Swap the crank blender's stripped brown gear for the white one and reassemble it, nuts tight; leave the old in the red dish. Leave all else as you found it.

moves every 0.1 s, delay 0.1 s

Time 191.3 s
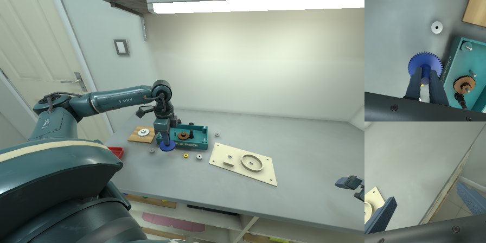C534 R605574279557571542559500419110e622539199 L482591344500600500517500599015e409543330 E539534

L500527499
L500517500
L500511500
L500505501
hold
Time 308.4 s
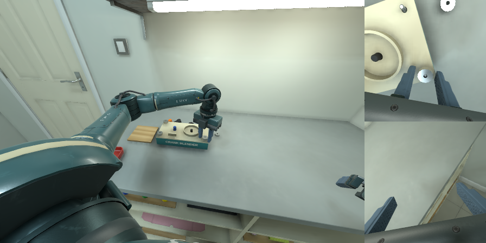C534 R605573279557571542559500419110e622540199 L524596357500600500577500436036e450548345 E539534

L501487501500480500500
L502476502500461500500
L507475506500450500500
L513482513500446500500e515490501
L520491520500444500500e525491501
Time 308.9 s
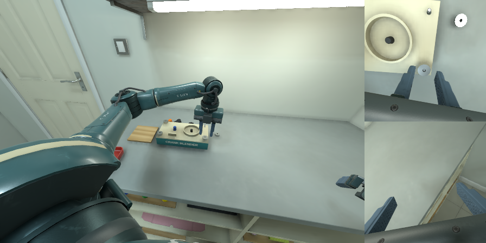C534 R605573279557571542559500419110e622540199 L525589357500600500595500469036e452545345 E539534

L525497524500443500500
L526500525500444500500
L526501525500445500500
L524503524500444499500
L522507522500444499500
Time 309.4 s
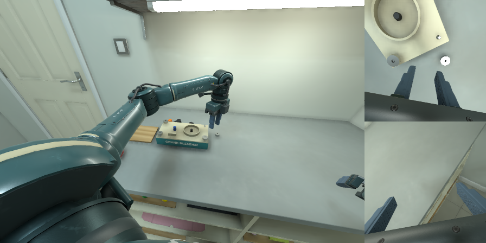C534 R605573279557571542559500419110e622540199 L536585369500600500576500565036e468542345 E539534

L517513518500444500500
L513520513500444500500
L507525507500448500500
L503526503500456500500
L501517502501473500500
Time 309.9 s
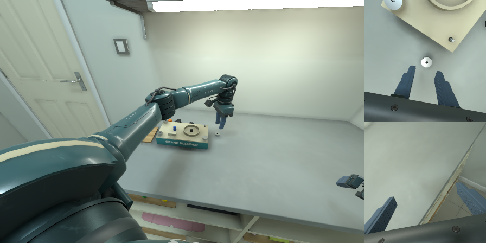C534 R605573279557571542559500419110e622540199 L546592378500600499484501599036e481544341 E539534

hold
L500500499500499500500
hold
L500502500
L499512500
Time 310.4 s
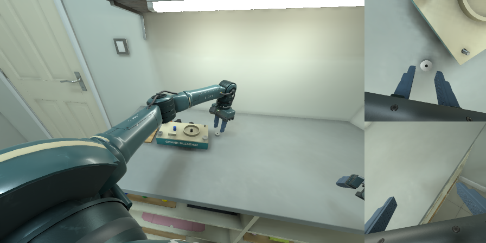C534 R605573279557571542559500419110e622540199 L546598378500600500453500588036e481547341 E539534

L498522500
L498525501
L499520501
L500511500
hold
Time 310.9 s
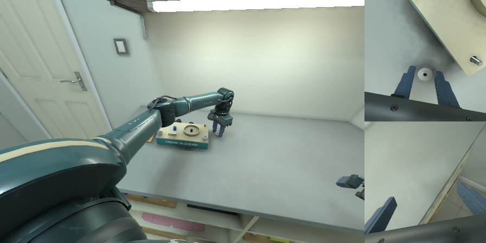C534 R605573279557571542559500419110e622540199 L546607378500600500453500589036e480551341 E539534

hold
L500500500500500500464
hold
hold
hold
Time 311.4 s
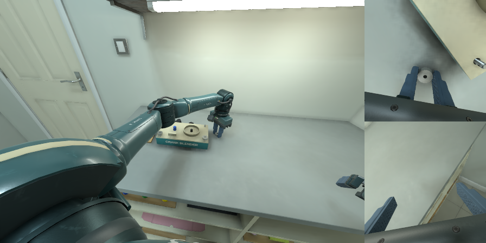C534 R605573279557571542559500419110e622540199 L546608378500600500453500589025e480551341 E539534

hold
hold
L500490500500478500500
L500480500500457500500
L500473500500448500500
L500473500499446500500
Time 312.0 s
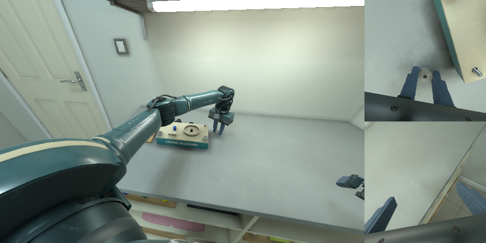C534 R605573279557571542559500419110e622540199 L546602378500600500423500564025e480550341 E539534

L499475500499445500500
L499476500499445500500
L496479501500445500500
L493482502500446500500
L488487504499445500500
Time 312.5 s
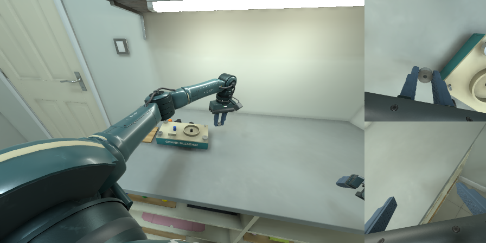C534 R605573279557571542559500419110e622540199 L544590379500600500405501469025e480544342 E539534

L484491505499445500500
L480496506499445500500
L478499506499446500500
L479502506499447500500
L483504505499453501500
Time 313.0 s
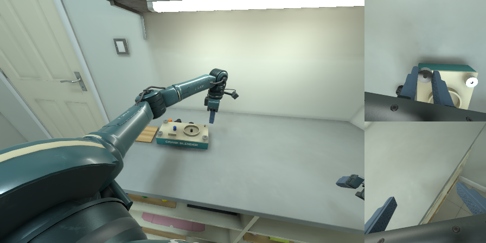C534 R605573279557571542559500419110e622540199 L535587382501600500475500403025e472544344 E539534

L490503503499471501500
L497501500500489500500
hold
L500500500
L499501501
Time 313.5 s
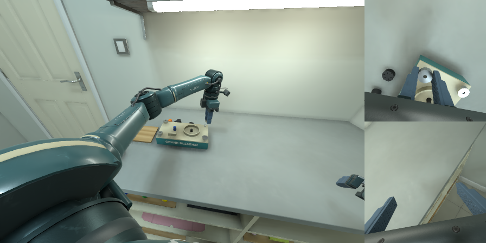C534 R605573279557571542559500419110e622540199 L531588382500600500510500400025e468545345 E539534

L495504500500501500500
L491507500500503500500
L492509500
L497509500
L500508500
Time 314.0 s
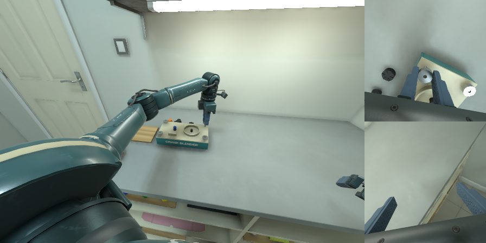C534 R605573279557571542559500419110e622540199 L529591383500600500507500400025e465547345 E539534

L501507500
hold
hold
L500500500
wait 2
L500503500
L500506500500504500500
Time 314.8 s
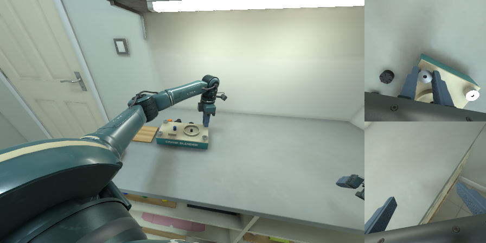C534 R605573279557571542559500419110e622540199 L529593383500600500507500400025e465548345 E539534

L500505500500525500500
L500502500501547500500
L500502500501559500500
L500502500501562500500
L500502500501562500500
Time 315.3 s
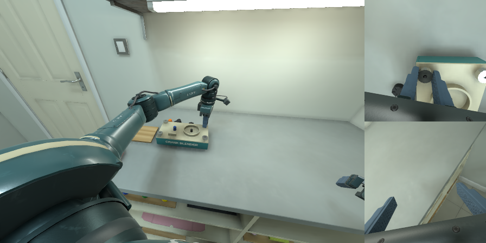C534 R605573279557571542559500419110e622540199 L529594383500600500463500407025e464548345 E539534

L500502500501563500500
L500502500501562500500
L500502501501562499500
L500502501501562499500
L500502501501562499500
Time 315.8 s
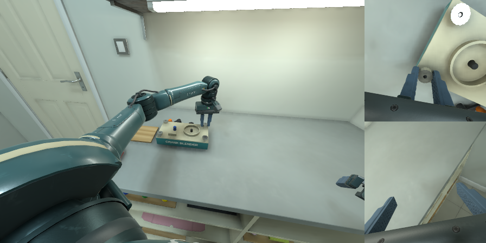C534 R605573279557571542559500419110e622540199 L528594382500600500400500504025e464547345 E539534

L500502501501562500500
L500502501501562500500
L500502501500562500500
L500502501501562500500
L501502501501562500500
